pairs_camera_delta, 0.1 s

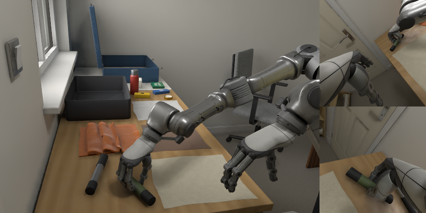R -76 243 819, -7 94 34, -77 16 -61, 24, tips 15 29 134, 25 68 135, 7 69 135, -11 67 131. L 216 171 627, -4 93 36, 97 -5 24, 104, tips 9 10 133, 25 -112 135, 6 -113 135, -11 -113 131. Base. Camera 551, 5 -93 -36

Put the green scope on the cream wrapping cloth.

R: position x=+1 y=-4 z=-1 grip=-14 thumb thumb_x=+2 thumb_y=+22 thumb_z=-7 index index_x=-2 index_y=-12 index_z=-4 middle middle_x=+0 middle_y=-6 middle_z=-2 ring ring_x=+0 ring_y=-3 ring_z=-1 | L: position x=+2 y=+0 z=+1 rotation rx=+0.0 ry=+1.4 rz=+0.5 | base forward=+0 left=+0 turn_left=+0.0
